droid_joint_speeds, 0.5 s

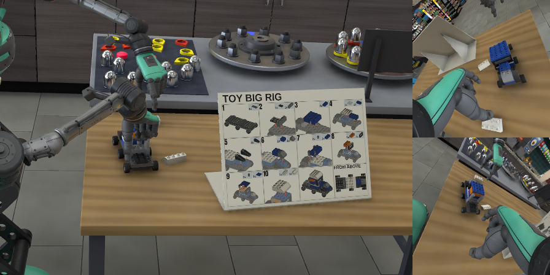R joints 30 48 -33 114 73 -72 -29, 423 -132 143, 0 0 -100, 35 94 0, 51, tips 15 2 124, 15 92 125, 6 44 74, -10 40 66, -22 39 60. L joints 65 66 -78 101 98 -47 -36, 471 223 113, -3 0 -100, -50 87 1, 50, tips 15 -2 125, 15 -92 126, 6 -43 74, -10 -40 66, -21 -39 60. Torso joints 305. Base. Camera 350 -1650 969, 15 88 -46, 99 -12 8

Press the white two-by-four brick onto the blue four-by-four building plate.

[0.00, 0.00, 0.00, 0.00, 0.00, 0.00, 0.00, 0.47, 0.000, 0.000, 0.000, 0.000, 0.000, 0.000, 0.000, 0.000, 0.000, 0.000, 0.000, 0.000, 0.000, 0.000, 0.000, -0.06, 0.15, -0.06, 0.17, -0.66, 0.26, 1.06, 0.48, 0.000, 0.000, 0.000, 0.000, 0.000, 0.000, 0.000, 0.000, 0.000, 0.000, 0.000, 0.000, 0.000, 0.000, 0.000, 0.000, 0.000, 0.000, 0.000]
